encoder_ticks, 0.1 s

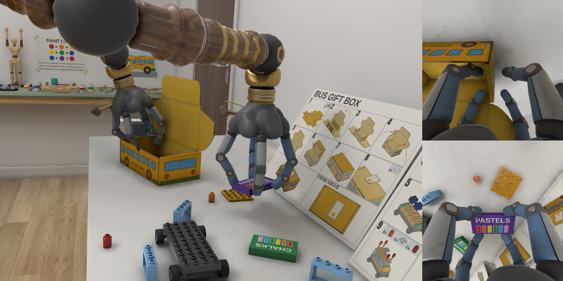R joints 56 72 -91 78 72 -85 57, 757 -448 74, 1 -1 -100, 83 -55 1, 72, tips 0 -46 178, 46 -1 178, -2 46 178, -47 1 179. L joints 28 84 -112 105 58 -65 45, 689 25 60, 32 -5 -95, -69 67 -27, 64, tips 0 42 179, 42 0 179, 0 -42 179, -42 0 179. Torso joints 322. Base. Camera 191 -1131 371, 53 82 -23, 84 -53 6
2680,2871,1018,2935,2867,1076,2693,72,0,-46,178,46,-1,178,-2,46,178,-47,1,179,2367,3006,769,3245,2708,1309,2564,64,0,42,179,42,0,179,0,-42,179,-42,0,179,322,0,0,2048

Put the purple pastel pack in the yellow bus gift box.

2702,2882,997,3055,2874,1059,2649,57,0,-39,176,36,4,175,3,37,175,-35,-7,175,2375,3028,786,3272,2728,1293,2567,65,0,42,179,42,0,179,0,-42,179,-42,0,179,322,0,0,2048
